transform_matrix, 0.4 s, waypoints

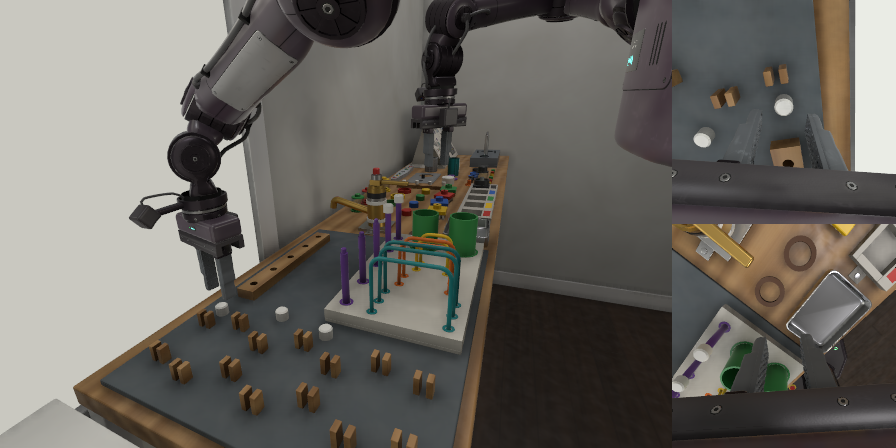R 405 -307 190, 1 0 -100, -70 -71 -1, 30. L 650 148 58, -1 0 -100, 97 -25 -1, 40. Base. Camera 249 496 327, 44 -83 -33, -89 -45 -5
right matrix: 0.711 -0.703 0.008 0.405 -0.703 -0.711 0.002 -0.307 0.004 -0.007 -1.000 0.190; gripper: 0.030
left matrix: 0.250 0.968 -0.008 0.650 0.968 -0.250 -0.002 0.148 -0.004 -0.007 -1.000 0.058; gripper: 0.040
base: 0.000 0.000 0.000

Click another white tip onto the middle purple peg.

right matrix: 0.711 -0.703 0.007 0.405 -0.703 -0.711 -0.003 -0.306 0.007 -0.003 -1.000 0.189
left matrix: 0.253 0.967 0.000 0.650 0.967 -0.253 -0.001 0.151 -0.001 0.001 -1.000 0.034
